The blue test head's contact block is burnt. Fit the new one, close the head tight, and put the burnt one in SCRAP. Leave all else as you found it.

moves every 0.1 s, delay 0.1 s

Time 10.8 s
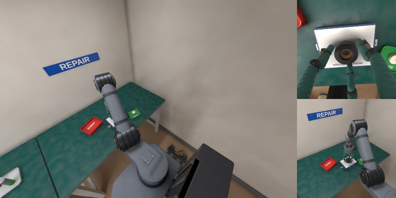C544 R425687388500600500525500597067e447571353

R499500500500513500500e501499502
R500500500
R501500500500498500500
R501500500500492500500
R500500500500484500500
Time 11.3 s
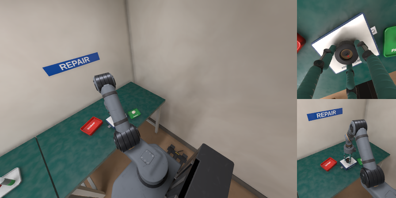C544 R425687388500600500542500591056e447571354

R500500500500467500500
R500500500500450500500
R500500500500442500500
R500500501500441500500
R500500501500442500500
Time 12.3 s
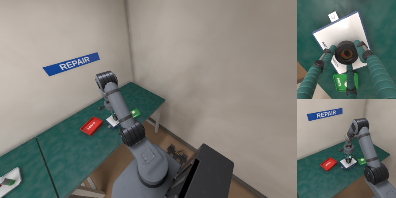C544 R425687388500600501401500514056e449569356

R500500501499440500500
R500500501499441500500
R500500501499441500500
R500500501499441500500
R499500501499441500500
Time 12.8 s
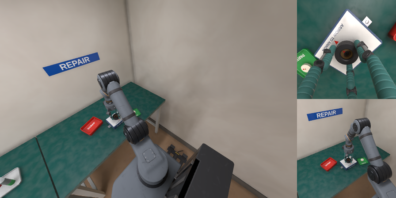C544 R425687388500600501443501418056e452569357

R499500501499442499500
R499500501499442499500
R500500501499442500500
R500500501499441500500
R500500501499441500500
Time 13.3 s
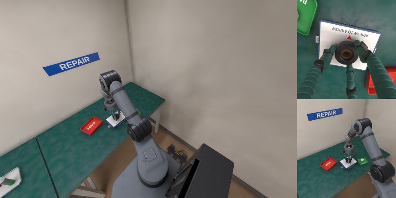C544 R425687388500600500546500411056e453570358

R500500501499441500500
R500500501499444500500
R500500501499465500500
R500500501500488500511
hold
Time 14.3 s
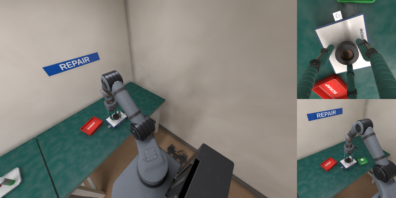C544 R425687388500600500597500477067e455571359

R500500500500550500500
R500500500500559500500
R500500500500560499500
R500500500500560499500
R500500500500560500500
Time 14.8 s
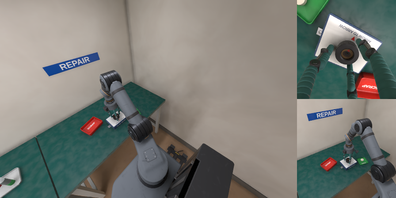C544 R425687388500600500531500405067e453570358

R500500499501560500500
R500500500501561500500
R500500500500561500500
R500500500500561500500
R500500500500561500500
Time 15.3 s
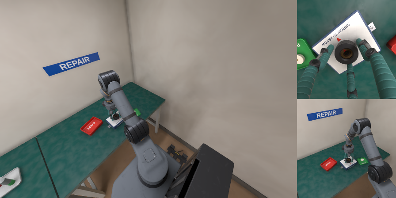C544 R425687388500600500427500431067e451570357

R500500499500560499500
R500500499500560499500
R500500500501561500500
R500500500501560500500
R500500500500560499500
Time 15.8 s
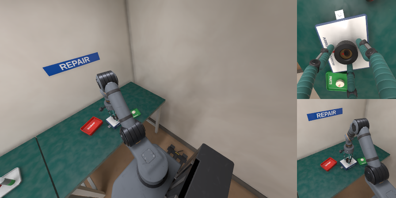C544 R425687388500600500407500536067e449569356

R500500500500560499500
R500500500501560500500
R500500500501560500500
R500500499500560499500
R500500500500561499500
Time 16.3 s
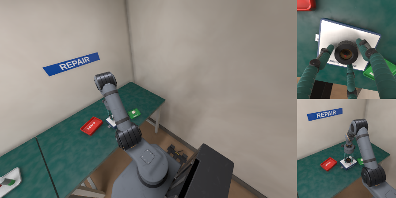C544 R425687388500600499492501600067e447570354

R500500500501556499481
R500500500501536500500
hold
R500500500500502500500
R500500500500498499500
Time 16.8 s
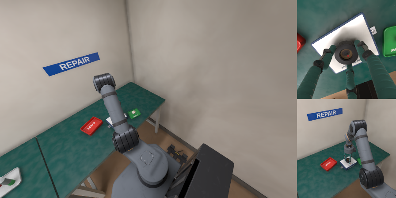C544 R425687388500600500545500589057e447571353

R500500500500493500500
R500500500500484500500
R500500500500466500500
R500500500500450500500
R500500500499442500500
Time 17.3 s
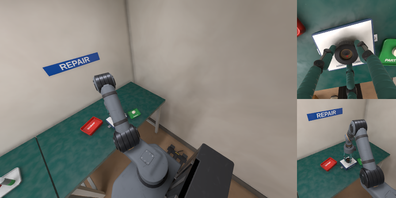C544 R425687388500600500499500600056e447570353

R500500500499441500500
R500500500499441500500e505498507
R500500500499442500490
R500500500499442500500
R500500500499441500500
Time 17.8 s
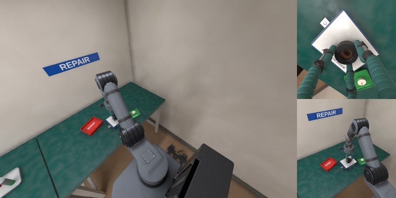C544 R425687388500600500411500545056e449569356

R500500501499441500500
R500500501499441500500
R500500501499441500500
R500500501499442500500
R500500501499442500500
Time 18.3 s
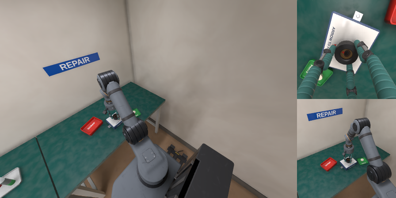C544 R425687388500600500419500441056e451569357

R500500501499442499500
R500500501499441499500
R500500501499441500500
R500500501500441500500
R500500502500441499500
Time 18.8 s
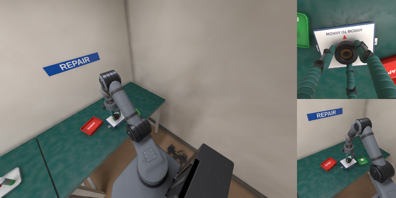C544 R425687388500600500515500401056e453570358

R500500502500441499500
R500500502500441500500
R500500502500441500500
R500500502500446500500
R499500502500465500500
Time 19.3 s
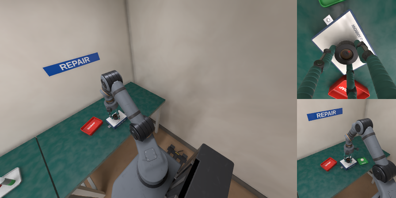C544 R425687388500600500594500466056e455571359

R499500502500488500511
hold
hold
R500500500
hold
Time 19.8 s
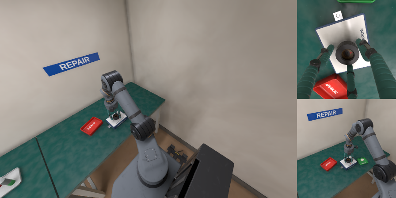C544 R425687388500600500597500477067e455571359

hold
hold
R500500500500524499500
R500500500500549499500
R500500500500560500500
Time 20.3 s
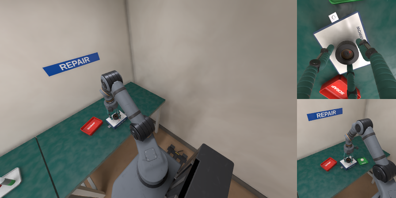C544 R425687388500600500583500445067e454571358

R500500500500561500500
R501500500500561500500
R500500499501561500500
R500500500501561500500
R500500500500561500500
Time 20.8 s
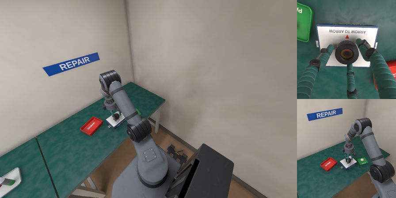C544 R425687388500600500486500401067e452570358

R500500500500560500500
R500500500500560499500
R500500499500560499500
R500500499500560500500
R500500500501560500500
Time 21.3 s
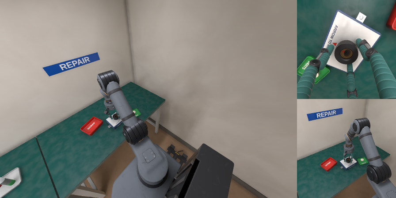C544 R425687388500600500405500470067e450569357

R500500500501561499500
R500500500500560499500
R500500500500560500500
R500500500501560500500
R500500500501560499500
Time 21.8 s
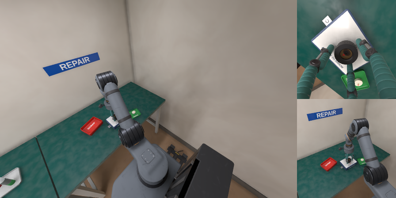C544 R425687388500600500432500573067e448570355

R500500500501560499500
R500500500501561500500
R500500500501560500500
R500500500500556500481
R500500500500536500500
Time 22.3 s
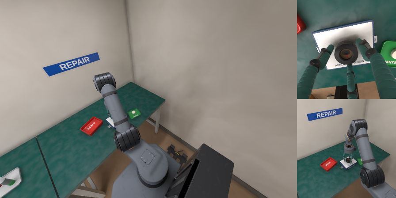C544 R425687388500600500534500594066e447571353

R500500500
hold
R500500500500498499500
R500500500500493499500
R500500500500484500500
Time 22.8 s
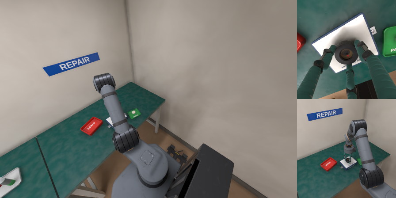C544 R425687388500600500541500591056e447571353

R500500500500466500500
R500500500500450500500
R500500500499443500500
R500499500499442500500
R500499500500441500500
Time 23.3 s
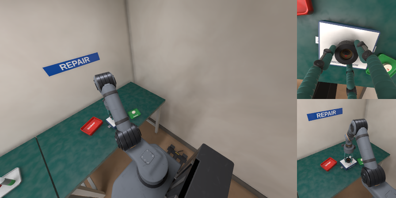C544 R425687388500600500457500590056e448570354

R500499501500441500500
R500499501499441500500
R500499501499441500500
R500499501499442500500
R500499501499442500500
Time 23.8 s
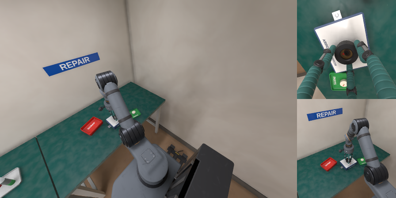C544 R425687388500600500400500503056e449569356

R500498501499441500500
R500498501499441500500
R500498501499441500500
R500498501499441500500e507502504
R500498501499442499500
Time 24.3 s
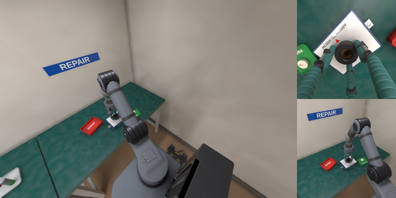C544 R425686388500600500452500412056e452569357

R500498501499442499500
R500498501500441499500
R500497501500441500500
R500497501500441500500
R500499501500441500500
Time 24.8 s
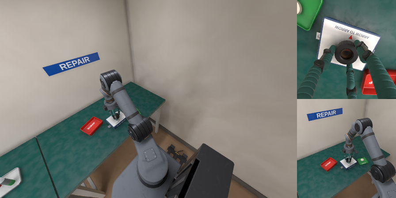C544 R425685388500600500555500417056e454570358

R500500500500441500500
R500500501500445500500
R500500501500465500500
R500500501500488500500
hold
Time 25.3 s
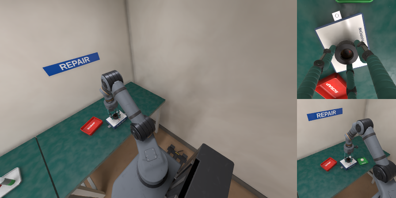C544 R425685388500600500597500477056e455570359

hold
R500488499501498500500
R497478494501496500500
R490480474500493500500
R482488454499490500500
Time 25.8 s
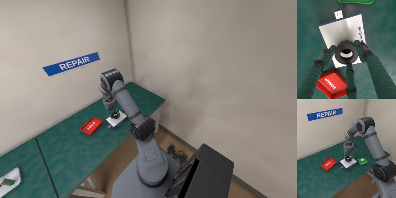C544 R423679384499600500598501483056e456565353

R477495442500487499500
R476500440500487499500
R477507441499487500500
R479515446499487500500
R486532465499487500500
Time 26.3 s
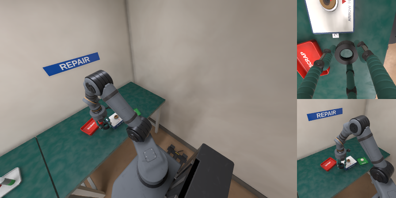C544 R412681353500600501600500507056e446561337

R494546485499488500500
R499542497499492500500
R500529501499496501500
R500514501500498501500
R501504500500499501512
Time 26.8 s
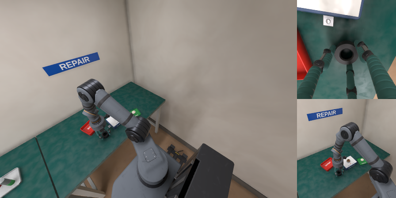C544 R410698349500600500598500520056e436572338

R500501501500500500500
R500501501
hold
hold
hold
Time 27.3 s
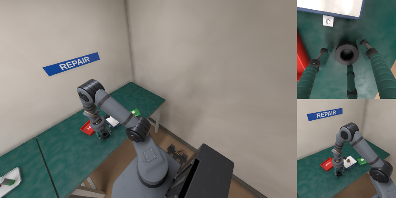C544 R410698349500600500598500520068e436572338

hold
R500484500500505500500
R501467502500511500484
R506456513500514500500
R512457528500515500500
R518471546500516500500
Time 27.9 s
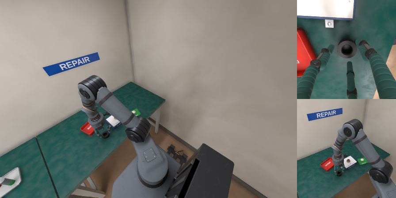C544 R412684353500600500600500505058e446562338

R523489557499516499500
R524499561499516499500
R523501559500516500500
R519501547501514500500
R514501534501512500500
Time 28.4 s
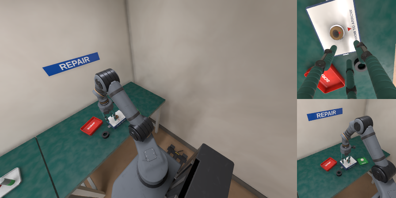C544 R423679382500600499597500476052e456566354

R506501517501507500500
R502500505501503500500
hold
hold
R499508499500500500492
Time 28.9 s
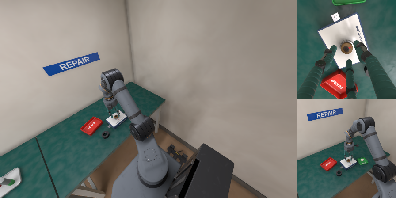C544 R425679388500600500594500467052e457567356

R499516499
R500516499
R500510499501499500478
R500504499501500500500
R500501500
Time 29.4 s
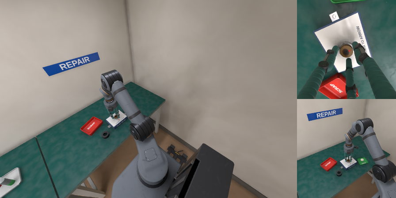C544 R425685388500600500595500467037e455570358

hold
hold
hold
R499490499
R494480498500501501500
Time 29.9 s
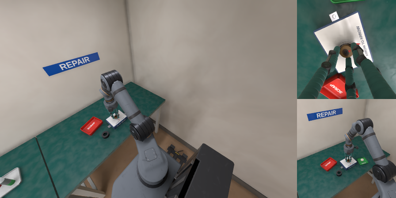C544 R425685388500600500594500467035e455569357

R477478493500504504500
R459483487500507508500
R445491483501509512500
R440497481501509515500
R439499481500509517500
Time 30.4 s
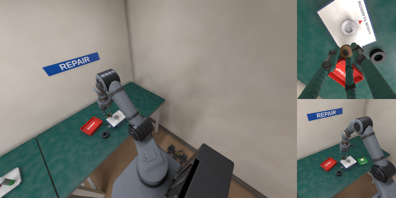C544 R407677382487599502589513457035e451566350

R439500481500509517500
R441502482500508515500
R445505483499507512500
R459511487499505507500
R473515492
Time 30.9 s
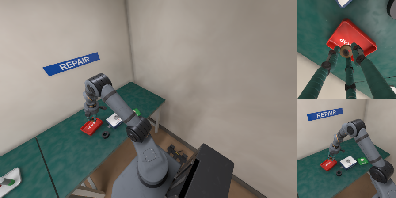C544 R376678372464593504576532444035e440571345

R487511497500501501500
hold
hold
hold
R502512500
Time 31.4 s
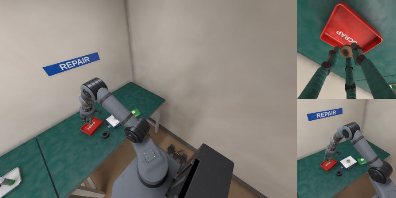C544 R371682370463593505575533443035e437574345

R503524500
R503527500
R502523500
R501516500
R500511499500500501513
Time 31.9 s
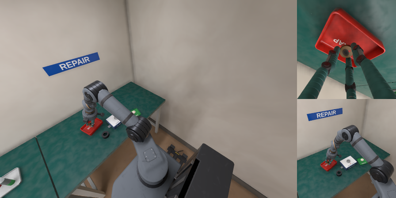C544 R373693370463593505575533443035e435581347

R500505500
R500501500500500500500
hold
hold
hold
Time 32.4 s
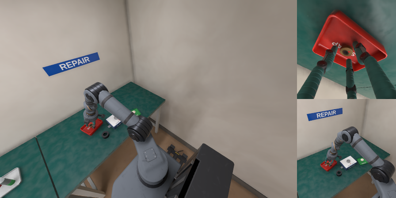C544 R373695370462593505575533443048e435582348

hold
hold
R507485499
R515469499500500500506
R526456502502501499500
R537455506503502498500
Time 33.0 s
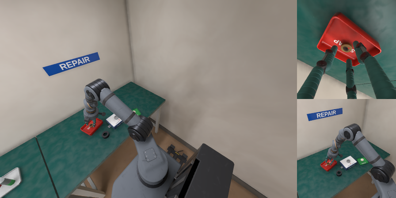C544 R379684370463593506575534443054e442572346

R548468516503502497500
R558484526503503496500
R563495532503503496500
R562499532502502497500
R562500531501502497500
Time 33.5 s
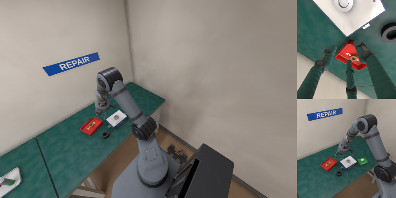C544 R408674383468594513574534441054e463560349

R562500531500502498500
R562501531500503497500
R563501531500503494500
R562501530498502489500
R562504530495503485500
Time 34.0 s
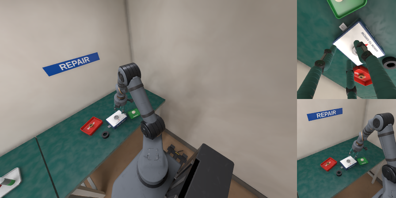C544 R441674400477596514574527438054e481559358

R558514528492503483500
R552525524490502484500
R533531515492502488500
R514531506495502493500
R501519500
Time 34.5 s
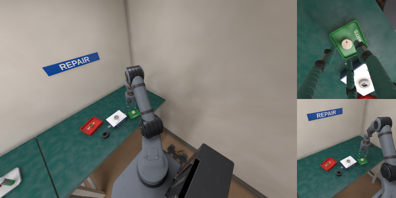C544 R463686410499600500575501433054e481571372

R499507500
R500500500501500499500
R500500500
hold
R499502500500500500491
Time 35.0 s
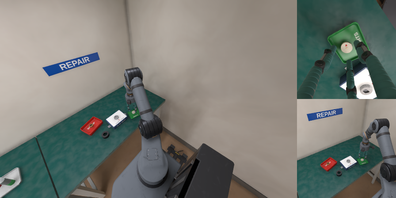C544 R463688410500600500575500433054e480572372

R500510499
R500518499
R499518500
R499513500501500500482
R500506500
